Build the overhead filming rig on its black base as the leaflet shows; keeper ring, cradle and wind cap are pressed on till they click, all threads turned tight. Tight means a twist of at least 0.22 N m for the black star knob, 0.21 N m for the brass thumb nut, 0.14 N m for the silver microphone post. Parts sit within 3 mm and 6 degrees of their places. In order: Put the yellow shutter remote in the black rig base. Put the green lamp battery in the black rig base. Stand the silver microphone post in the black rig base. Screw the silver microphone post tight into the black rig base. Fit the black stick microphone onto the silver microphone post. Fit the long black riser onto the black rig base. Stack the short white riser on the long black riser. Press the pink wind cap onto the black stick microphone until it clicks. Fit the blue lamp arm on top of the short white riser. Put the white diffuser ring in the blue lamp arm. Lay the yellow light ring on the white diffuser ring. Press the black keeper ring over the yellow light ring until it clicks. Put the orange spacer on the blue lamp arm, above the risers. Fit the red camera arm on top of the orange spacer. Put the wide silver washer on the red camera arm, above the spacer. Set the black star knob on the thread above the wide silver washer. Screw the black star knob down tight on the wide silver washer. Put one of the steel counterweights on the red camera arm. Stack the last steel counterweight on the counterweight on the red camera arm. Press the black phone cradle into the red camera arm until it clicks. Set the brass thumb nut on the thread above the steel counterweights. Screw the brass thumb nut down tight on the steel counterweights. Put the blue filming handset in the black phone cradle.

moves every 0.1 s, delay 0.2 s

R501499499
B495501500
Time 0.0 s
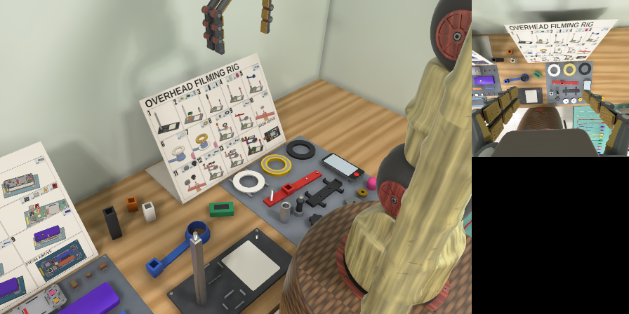C540 R503590455500600500574500567132e554487369

B483503500
B466506500
B453508500
R504495494 B446510499
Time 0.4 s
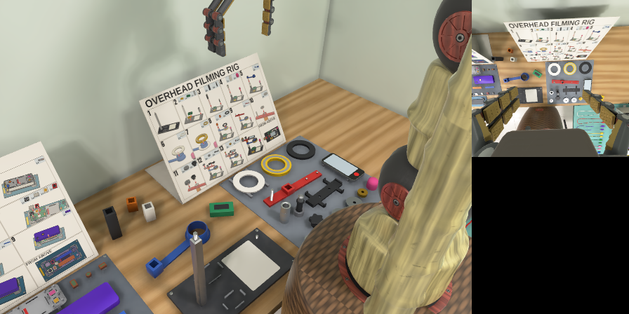C540 R505590452501600499574500567132e556487366

B448509499
B457508500
B472505500
hold
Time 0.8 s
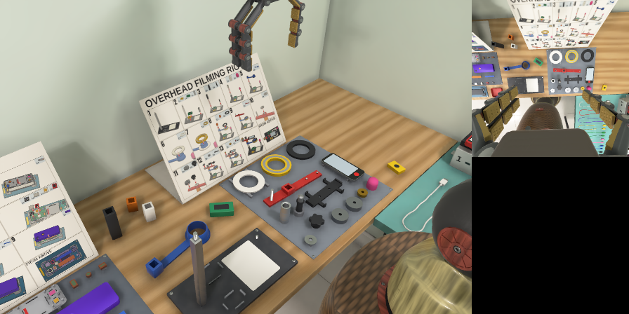C540 R518588432500600500574500567132e567487349

hold
hold
hold
hold
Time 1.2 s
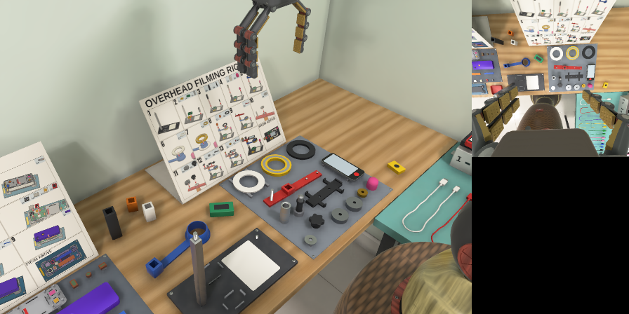C540 R519590430501600500574500567132e569487344

hold
hold
hold
hold
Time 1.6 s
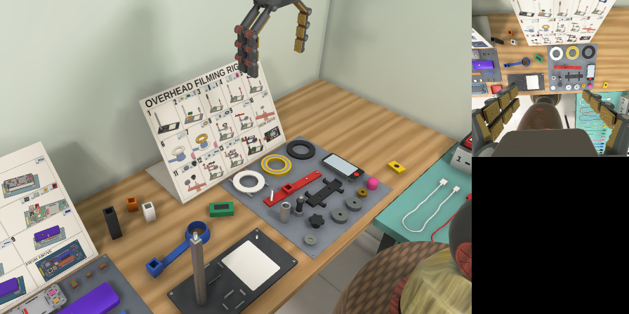C540 R519589429500600500574500567132e570487343

R501501499
R502505498e499507502
R502511498e499515502
R502518499e498522503
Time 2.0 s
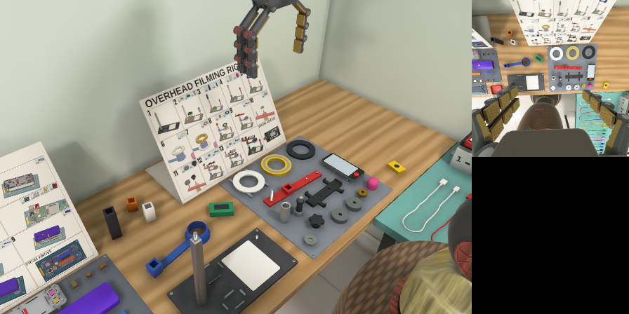C540 R519590430501600500574500567132e570487344

R501522500e498524504
R501527500e497524505
R501525500e497523504
R501522499e498522503
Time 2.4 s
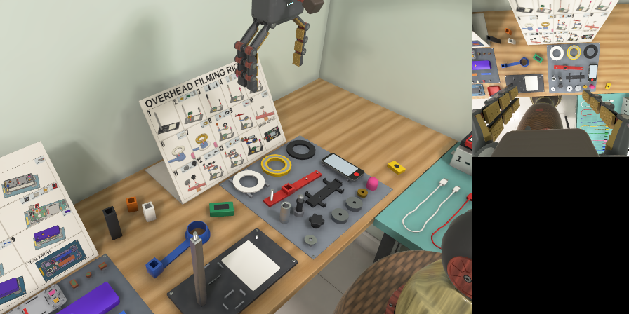C540 R519598430501600500574500567132e570494344

R501518499e499522502
R501520499e498523502
R501521500e498524503
R501522500e498524503
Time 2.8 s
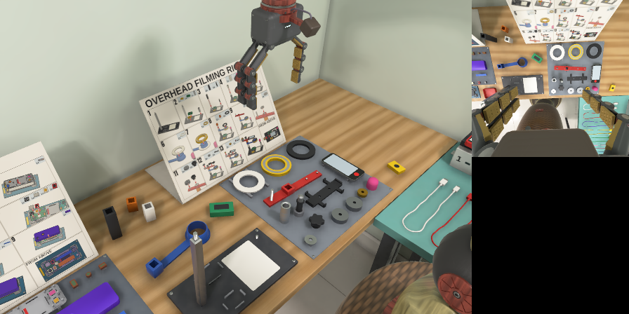C540 R519607430501600500574500567132e570503344

R501522500e498523503
R501520499e498522502
R501519499e498522502
R501519499e499522502
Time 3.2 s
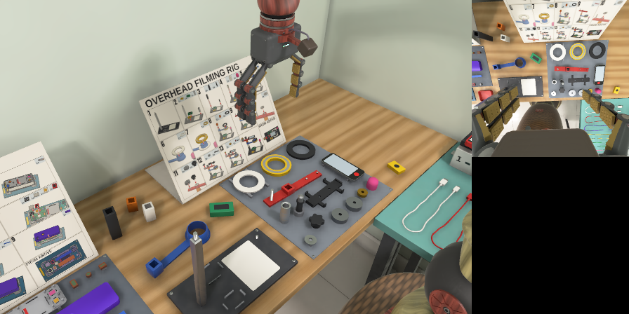C540 R519617430501600500574500567132e570512344

R501520499e498522502
R501520499e498522503
R501519500e498522503
R501519500e498522502
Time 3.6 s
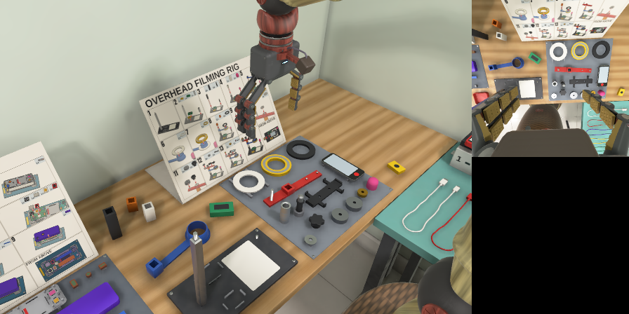C540 R519626430501600500574500567132e570520344

R501519500e499522502
R501516499e499522501
R501511499e499519501
hold
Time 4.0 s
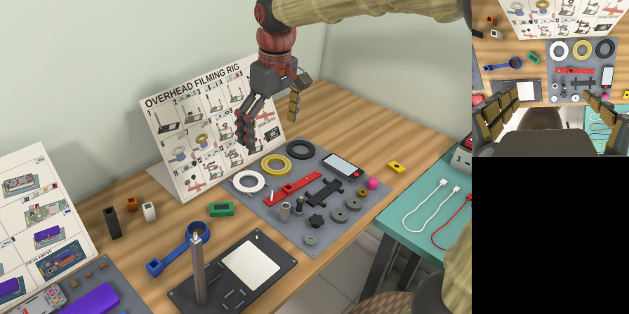C540 R519634430501600500574500567132e570529344

hold
hold
hold
hold
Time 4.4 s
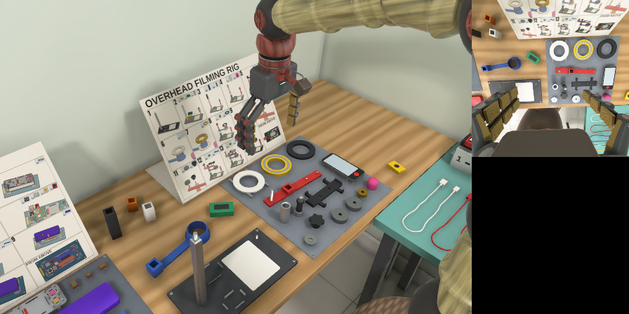C540 R519636430500600500574500567132e570533343

hold
R510502504500500500460
R522506509500500500460
R536511515500501500460
R545513519500502500500
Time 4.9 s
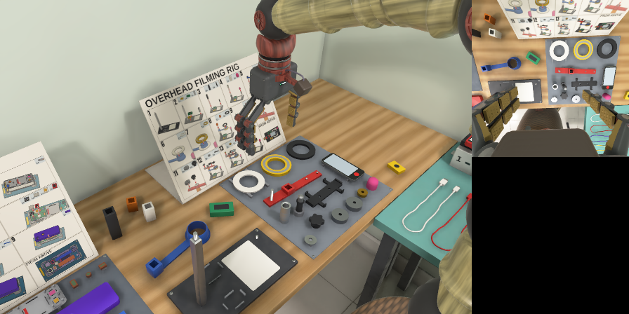C540 R519636430501600500574500567132e570533344

R552515522501503500500
R554516523501503500460
R554516523501504499460
R554516523501504499460
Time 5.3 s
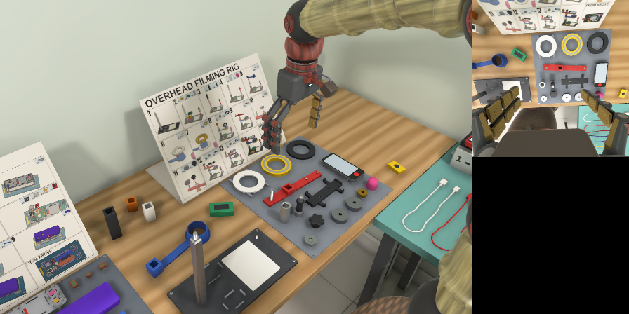C540 R534641436500600499575501566128e573534346

R554517524501504499460
R554517523501504499460
R553517523501504498460
R553518522501504498464
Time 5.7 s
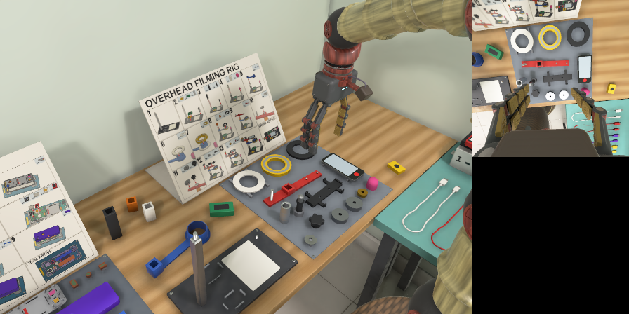C540 R558649447499600499579501562090e576536353

R553519522501504499500
R553519523501504499500
R553519523501504499500
R552520522501504499500
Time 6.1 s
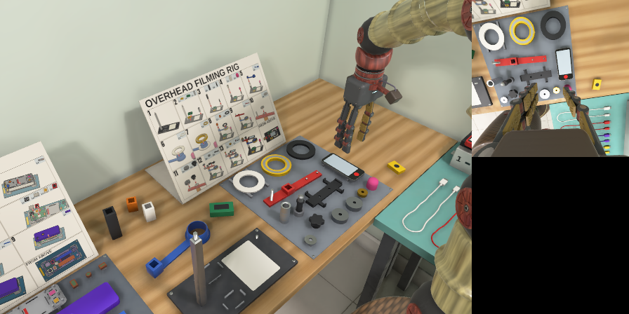C540 R579657456499600499582501557053e581539362

R551521522501504499500
R551523522501504499500
R550526521501504499500
R547529520
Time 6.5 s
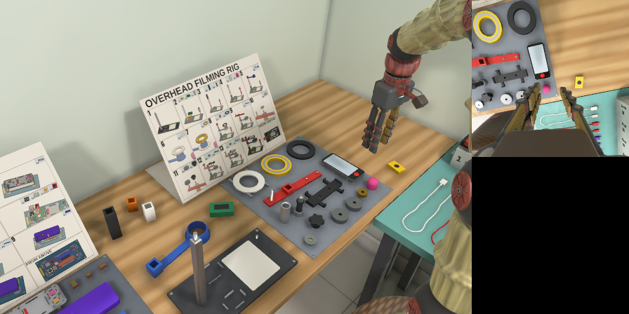C540 R600665465499600500585501552045e589545374

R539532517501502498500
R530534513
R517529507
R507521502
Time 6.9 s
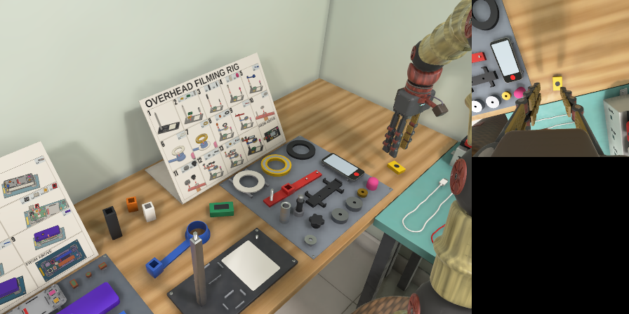C540 R619677473499600500587501549045e598553386

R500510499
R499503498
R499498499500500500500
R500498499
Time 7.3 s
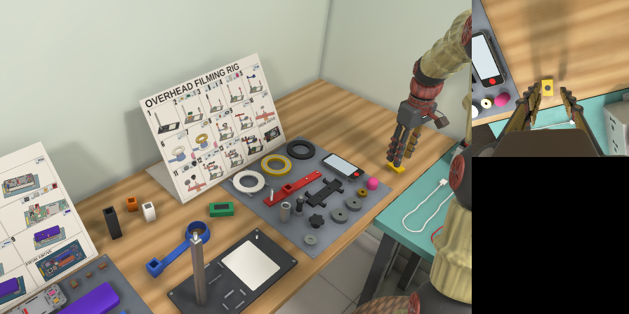C540 R623687475500600500587500549045e600558391

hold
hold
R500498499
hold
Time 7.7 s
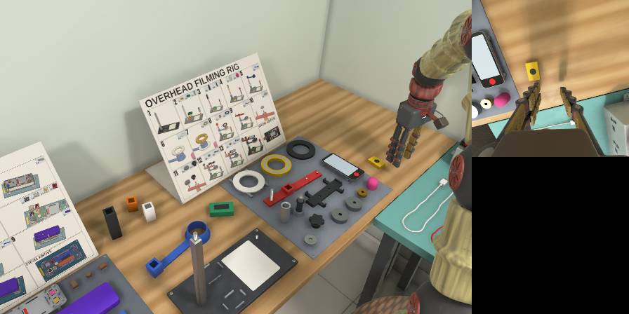C540 R623687475500600500587500549045e600558391

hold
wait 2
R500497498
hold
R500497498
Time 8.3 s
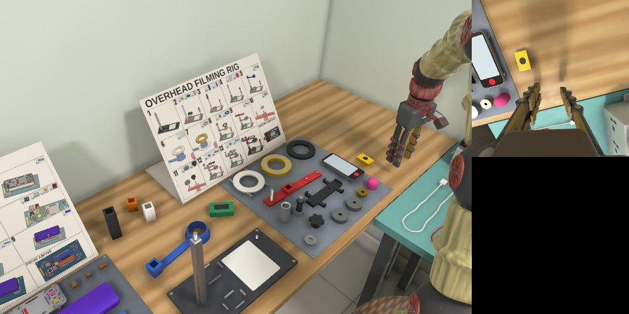C540 R623687475500600500587500549045e600558391

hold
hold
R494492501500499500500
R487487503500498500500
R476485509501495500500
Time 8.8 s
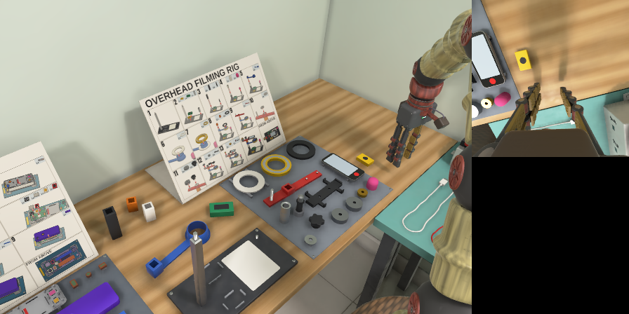C540 R623687475500600500587500549045e600558391

R466488512501492500500
R460492515500490500500
R460496514500490500500
R468502511500492500500
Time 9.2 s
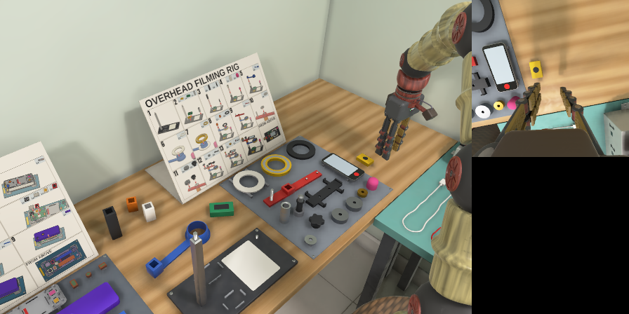C540 R615682478500600500584500554045e596557390

R478506507
R490510503500498501500
R497511501
R500507499
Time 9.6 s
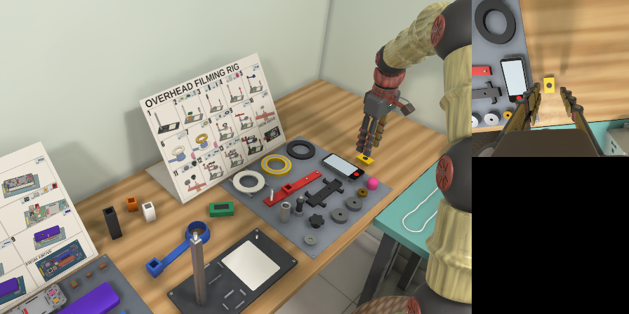C540 R601684484501600500578500563045e591559394

hold
hold
R500498498
hold
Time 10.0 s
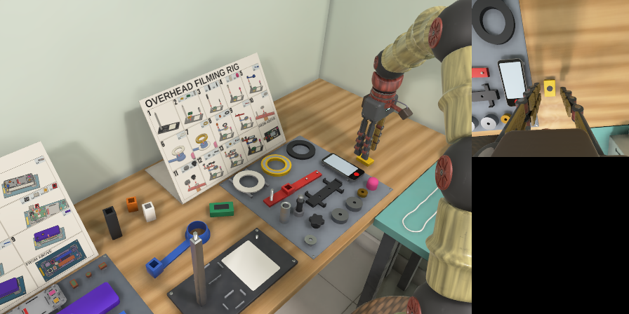C540 R601687484500600500577500563045e591560395

hold
hold
R500506498
R500514497501501500500
R500518497
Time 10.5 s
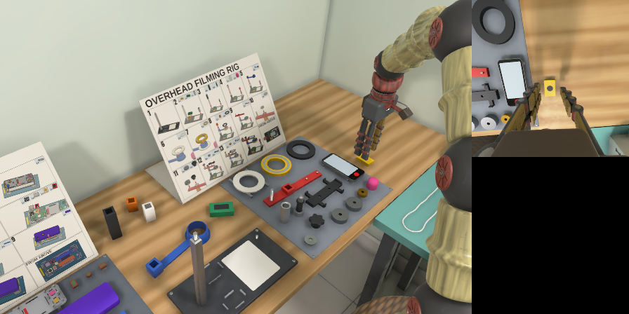C540 R601687484500600500577500563045e591560395

R500513499
R500506499
hold
hold
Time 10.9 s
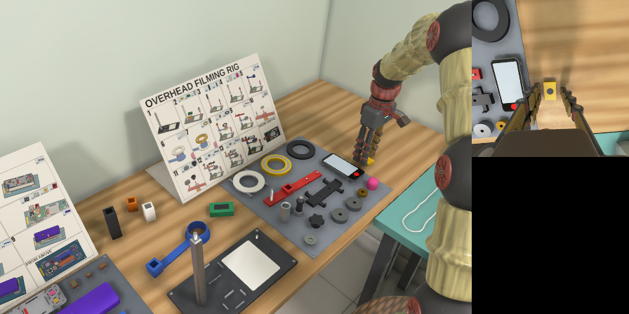C540 R601693484500600500578500563045e591563397

hold
R500499498
R500499498500500500475
hold
hold
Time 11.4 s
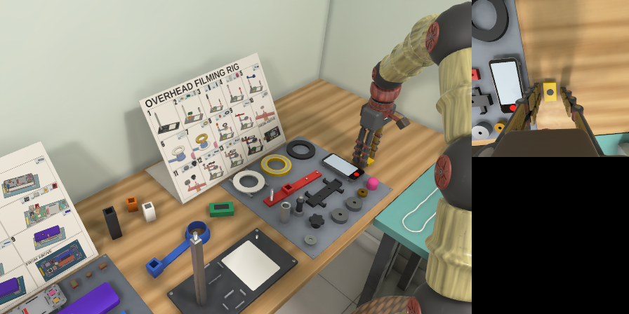C540 R601694483500600500578500563045e591563397

hold
hold
hold
R500498499
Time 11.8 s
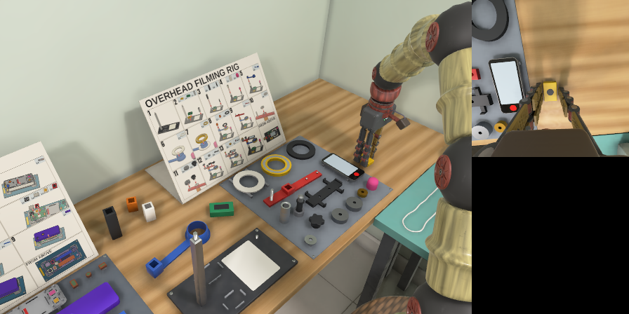C540 R601694483500600500578500563035e591563397

hold
hold
hold
hold
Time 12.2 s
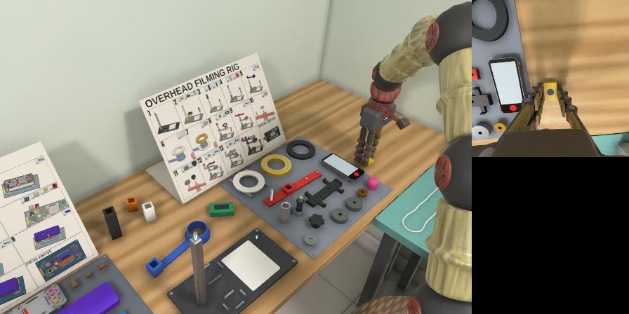C540 R601694483500600500578500563029e591563397

hold
R500488499
R498478497
R491466489500502500500
R482464477500504500500
R473466467500507500500
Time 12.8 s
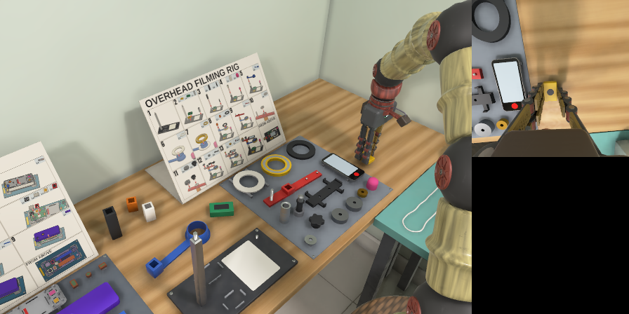C540 R601692484500600500578500563029e591561396

R467473459499509500500
R463481455499513500500
R462486454499516501500
R462489454499519501500
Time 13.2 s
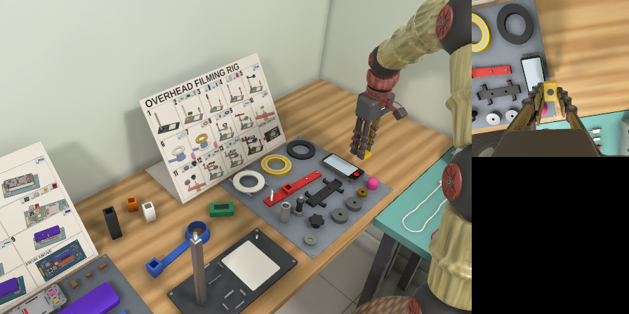C540 R591678472500600501583499556029e586551383

R462490454499520501500
R461492453499520501500
R461493452499520501500
R461494452499520501500
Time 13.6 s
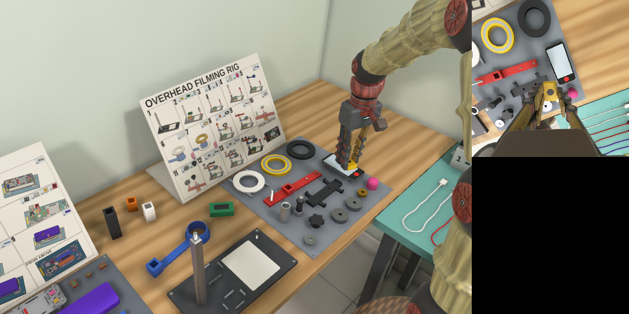C540 R576673454501600501594499534029e580543367

R461495453499520501500
R461496453499520501500
R461497453499521501500
R461498453499521501500
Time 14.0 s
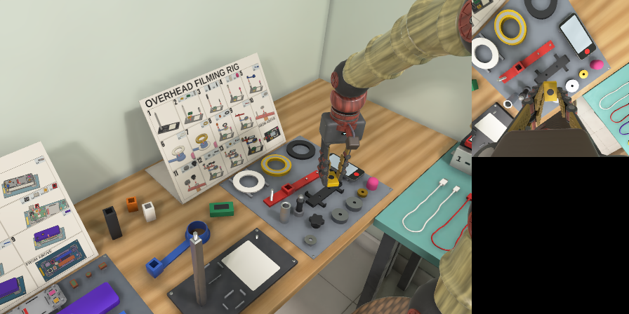C540 R562671438501600501599499510029e576538353

R462499453499520501500
R462499453499520501500
R462500453499520502500
R461501453499520502500
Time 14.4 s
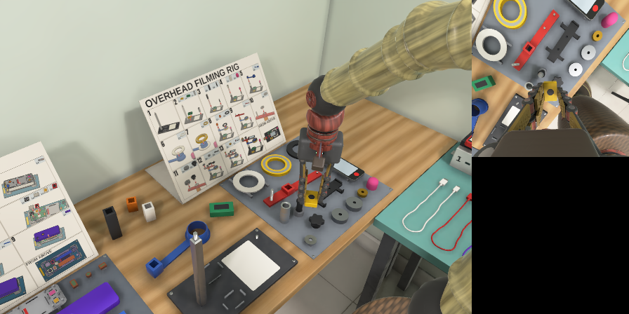C540 R545671417501600501598499479029e575536340

R461502453498520502500
R461503453498521501500
R461504454499520502500
R462506454499518502500
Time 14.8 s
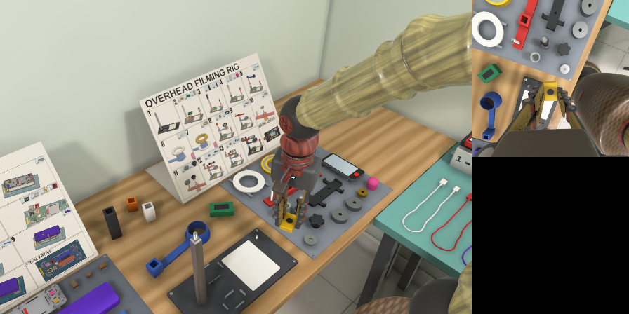C540 R529671399501600501588499453029e575535332

R462507454499515502500
R463510454498512501500
R464513456498510501500
R470519464
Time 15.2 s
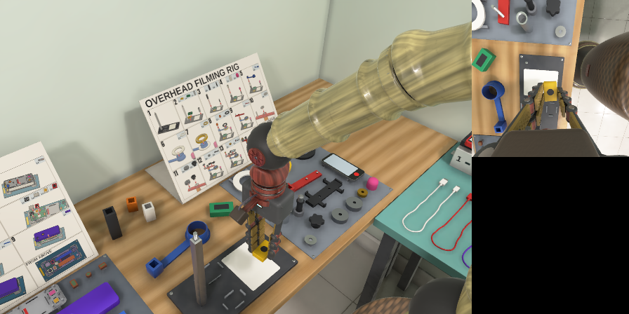C540 R514674381501600502574500433029e574535330

R478523473
R488523485499501502500
R496519494
R500511500
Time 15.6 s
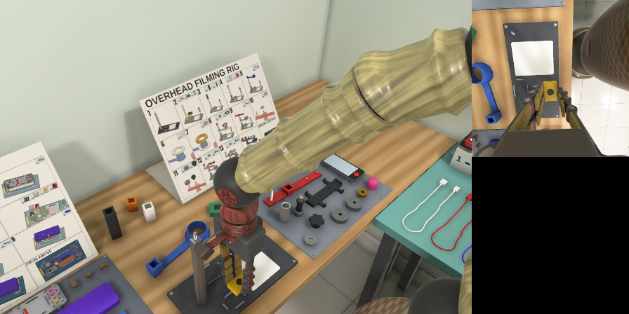C540 R502680367502600501568499427029e566537331

hold
hold
hold
hold
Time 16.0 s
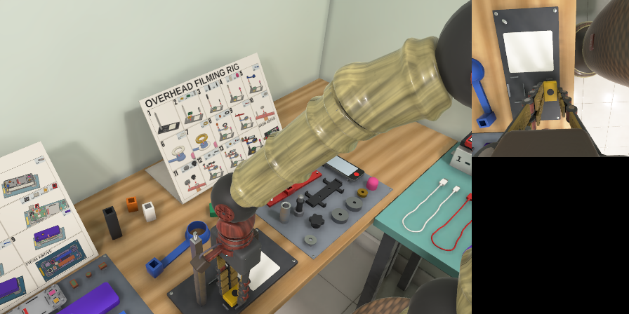C540 R500687365500600500567500426029e562538333

hold
R502499500
R502499501
hold
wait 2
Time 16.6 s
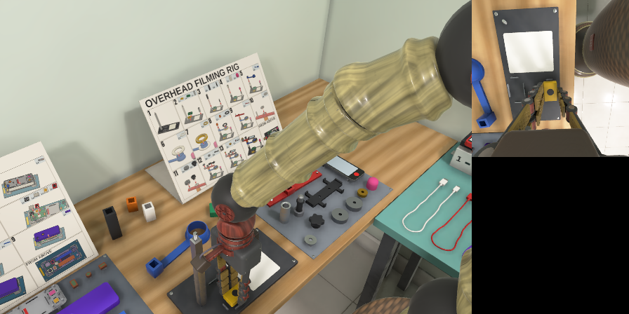C540 R500687365500600500567500426029e562538333

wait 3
R500502499
R499506498500499500500
R500509498
R501508499
R502504500
